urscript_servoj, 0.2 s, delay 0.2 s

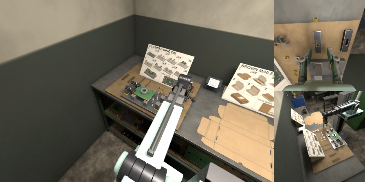R joints 84 92 45 41 0 -92 -84, 104 -543 79, 0 0 -100, 1 100 0, 48. Torso joints 658. Base. Camera 1 102 792, 41 -59 -70, -83 -56 0
servoj([1.4730, 1.6043, 0.045, 0.041, 0.0017, -1.6056, -1.4610])
rq_move(129)
set_torso([0.658])
set_base([0.000, 0.000, 0.0000])

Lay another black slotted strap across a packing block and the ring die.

servoj([1.4891, 1.5785, 0.046, 0.043, -0.0042, -1.5768, -1.4763])
